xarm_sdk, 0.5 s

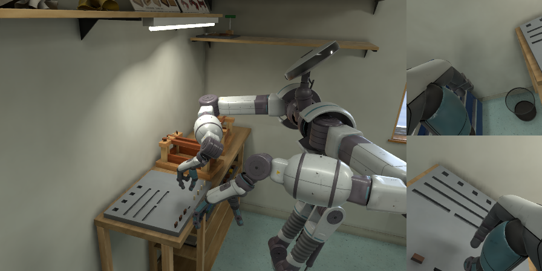R 602 41 125, 0 -1 -100, 92 -39 0, 8, tips 21 38 153, 23 78 155, 9 54 93. L 479 496 266, 0 0 -100, -100 0 0, 119, tips 22 14 152, 30 -130 154, 6 -130 154. Base. Camera 563 1358 920, -2 -93 -37, -100 2 2
right.set_servo_cartesian([601.5, 40.6, 125.5, -180.0, 0.4, 67.2])
right.set_gripper_position(57)
right.move_thumb(21.3, 37.7, 153.1)
right.move_index(23.3, 78.2, 155.1)
right.move_middle(8.6, 53.9, 92.8)
left.set_servo_cartesian([478.6, 496.4, 265.6, 179.9, 0.1, -90.0])
left.set_gripper_position(850)
left.move_thumb(21.5, 13.6, 151.9)
left.move_index(29.9, -129.6, 153.6)
left.move_middle(5.8, -130.2, 154.5)
base.move(0.0, 0.0, 0.0)

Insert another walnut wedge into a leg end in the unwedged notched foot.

right.set_servo_cartesian([606.4, 121.3, 83.6, -179.8, 0.3, 64.0])
right.set_gripper_position(54)
right.move_thumb(21.0, 38.2, 153.1)
right.move_index(23.7, 77.6, 155.0)
right.move_middle(8.5, 54.0, 93.0)
left.set_servo_cartesian([478.6, 496.4, 265.6, 179.9, 0.0, -90.0])
